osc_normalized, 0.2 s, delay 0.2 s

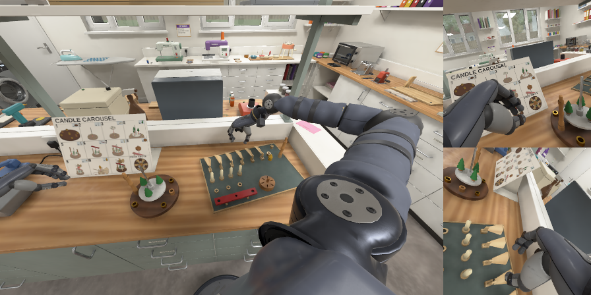R 458 -468 187, 1 0 -100, 89 45 1, 43, tips 15 18 125, 24 76 125, 7 76 125, -10 40 66, -21 39 59. L 685 152 212, -9 -62 -78, -69 60 -40, 5, tips 15 -37 125, 21 -57 126, 4 -57 126, -12 -57 122, -28 -60 109. Base. Head -41 43. Camera 112 -55 635, 55 -48 -68, -66 -75 0

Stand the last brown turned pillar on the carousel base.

[-0.141, -0.267, -0.010, 0.000, 0.000, 0.000, 0.11, 0.000, 0.000, 0.000, 0.000, 0.000, 0.000, 0.000, 0.000, 0.000, 0.000, 0.000, 0.000, 0.000, 0.000, 0.000, 0.000, 0.000, 0.000, 0.000, 0.000, 0.000, 0.89, 0.000, 0.000, 0.000, 0.000, 0.000, 0.000, 0.000, 0.000, 0.000, 0.000, 0.000, 0.000, 0.000, 0.000, 0.000, 0.000, 0.000, 0.000, 0.000, 0.000]
